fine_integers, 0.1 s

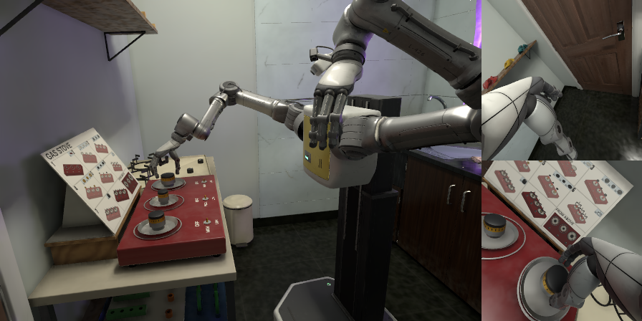R 695 -240 132, 0 0 -100, 100 8 0, 69, tips 12 8 134, 26 93 136, 7 94 136, -11 44 64. L 343 480 407, 0 0 -100, -71 -70 0, 104, tips 9 10 133, 25 -112 135, 6 -113 135, -11 -113 131. Base. Camera 643 1016 535, -21 -94 -28, -97 23 -4
69487,-24010,13242,-21318,-23069,18,6906,1161,812,13412,2602,9324,13563,730,9351,13560,-1077,4449,6429,34251,48042,40662,28988,-12081,65,10370,877,991,13309,2491,-11246,13485,648,-11256,13531,-1138,-11323,13129,0,0,0

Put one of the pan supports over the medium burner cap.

69464,-24044,13341,-21315,-23066,18,7214,1135,807,13408,2600,9367,13558,679,9381,13557,-1078,4299,7071,34249,48021,40675,28987,-12081,59,10370,877,990,13309,2492,-11246,13485,648,-11256,13531,-1140,-11323,13129,-12,-23,-4
